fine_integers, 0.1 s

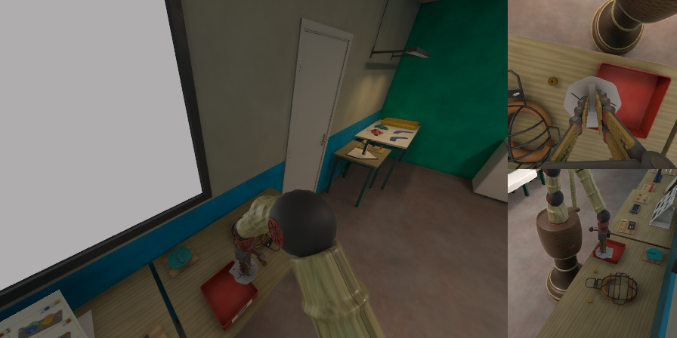R 504 95 953, -1 -1 -100, -68 73 0, 13. Base. Camera 65 171 1770, 83 -21 -51, -24 -97 0
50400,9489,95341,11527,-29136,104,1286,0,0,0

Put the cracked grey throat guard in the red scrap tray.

47939,13937,95333,11794,-29065,5,701,4,4,1
